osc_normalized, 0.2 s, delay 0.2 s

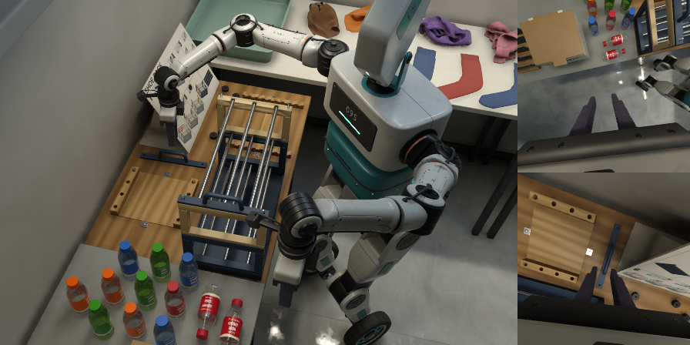R 503 -455 849, 0 0 -100, -50 -87 0, 32. L 557 378 1185, 0 0 -100, -70 -72 0, 38. Base. Camera 904 822 2174, -34 -57 -75, -89 46 4

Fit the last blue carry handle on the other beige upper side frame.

[0.004, -0.011, -0.093, -0.004, 0.000, -0.034, 0.50, 0.000, 0.000, 0.000, 0.000, 0.000, 0.000, 0.41, 0.000, 0.000, 0.000]
